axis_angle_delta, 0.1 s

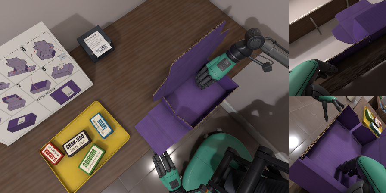R 455 -245 779, 10 -7 -99, 24 97 -5, 90, tips 16 -4 124, 21 99 126, 4 103 125, -12 103 122, -28 101 104. L 437 130 688, 81 -43 -40, -36 18 -92, 96, tips 15 12 123, 21 -106 124, 4 -106 125, -13 -107 121, -28 -105 102. Base. Camera 492 147 1449, 21 -23 -95, -80 -60 -3

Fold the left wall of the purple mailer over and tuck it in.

right position: -0.1 -0.1 -1.1; rotation: -0.91 0.41 0.07 2.3; gripper: 8.8; thumb: -0.1 0.0 0.0; index: 0.1 -0.2 0.1; middle: 0.0 0.0 0.0; ring: 0.0 0.1 0.0; little: 0.0 0.0 0.0
left position: 0.0 0.0 0.0; rotation: 0.26 0.96 -0.11 0.3; thumb: 0.1 0.0 0.0; index: 0.0 0.0 0.0; middle: 0.0 0.0 0.0; ring: 0.0 0.0 0.0; little: 0.0 0.1 0.0
base: 0.0 0.0 0.0
